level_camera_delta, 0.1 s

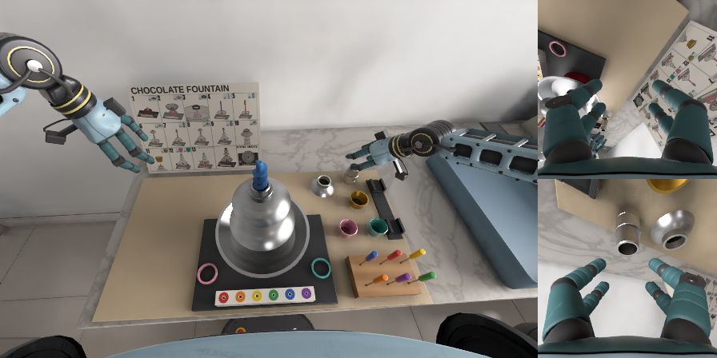R 288 510 456, -31 82 48, -84 0 -54, 55, tips 19 -35 131, 19 36 131, -19 34 131, -19 -35 131. L -299 364 343, 23 97 12, -46 0 89, 65, tips 18 40 131, 19 -41 131, -19 -40 131, -19 40 131. Base. Head -3 54. Camera 643, 0 81 59, 100 0 0

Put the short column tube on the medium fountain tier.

R499508501500500500499t500500500i500500500m500500500 L500500500500500500499t500500500i500500500m500500500r500500500 B500500500 E499500
